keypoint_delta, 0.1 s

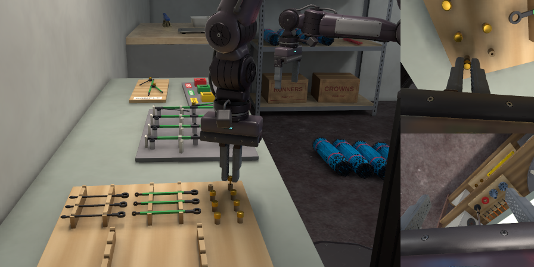R 295 331 1404, 0 100 0, -63 0 -78, 110. L 59 364 749, 0 100 0, -95 0 31, 10. Base. Camera 412, 0 35 94, 100 0 0

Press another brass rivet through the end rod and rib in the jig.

R500500500500500500500500500 L500477503509500496490500503 B500500500
